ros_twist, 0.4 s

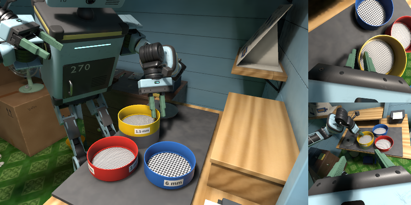R 363 -223 300, 52 64 -57, 75 -66 -5, 86. L 589 16 94, 43 -20 -88, -41 -91 1, 23. Camera 1018 -389 437, -67 59 -45, 66 75 3

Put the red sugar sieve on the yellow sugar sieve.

right_twist: {linear: {x: 0.161, y: -0.017, z: -0.124}, angular: {x: -0.19, y: 0.26, z: -0.38}}
right_gripper: {position: 0.032}
left_twist: {linear: {x: -0.001, y: 0.064, z: 0.116}, angular: {x: 0.02, y: 0.01, z: 0.02}}
left_gripper: {position: 0.032}
